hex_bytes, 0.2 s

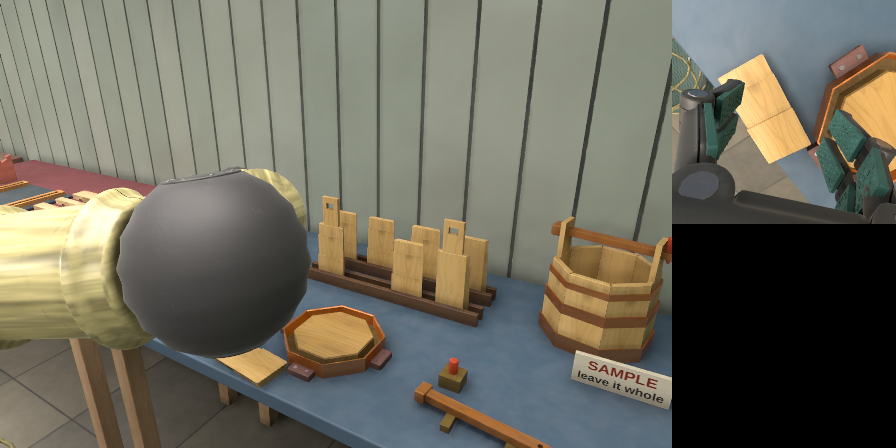R -168 466 758, -1 100 10, 99 0 10, 81. Camera 563, -1 37 93, 100 3 0

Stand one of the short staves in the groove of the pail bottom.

7E179187B81969C57F470
